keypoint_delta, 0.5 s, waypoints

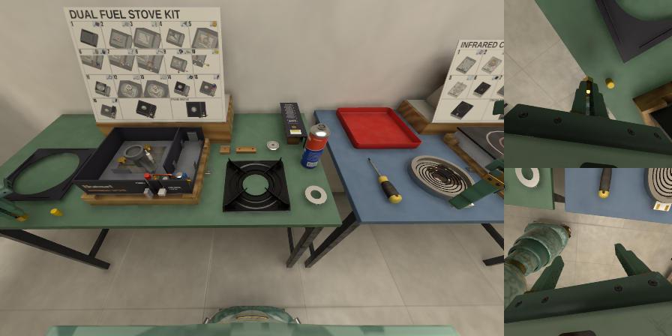R 429 288 180, 1 100 0, 94 0 34, 92. L -673 467 226, 0 100 0, 71 0 71, 7. Base. Head 0 50. Camera 545, 0 77 64, 100 0 0

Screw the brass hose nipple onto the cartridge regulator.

R501500500500500499500501499 L501499500494500494504500505 B472392500
